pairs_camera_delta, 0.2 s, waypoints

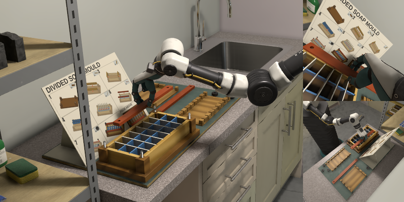R -23 4 1688, 3 91 41, -84 -20 51, 22, tips 15 29 124, 24 66 125, 6 66 125, -10 42 56, -22 42 51. Base. Camera 815, -6 -92 -39

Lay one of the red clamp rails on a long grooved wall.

position x=-1 y=+1 z=-1 rotation rx=+0.0 ry=+0.0 rz=-0.1 grip=-15 thumb thumb_x=+2 thumb_y=+16 thumb_z=-5 index index_x=-1 index_y=-8 index_z=-2 middle middle_x=+0 middle_y=-7 middle_z=-3 ring ring_x=+0 ring_y=+0 ring_z=+1 little little_x=+1 little_y=-1 little_z=+1 | base forward=-3 left=-3 turn_left=+0.7
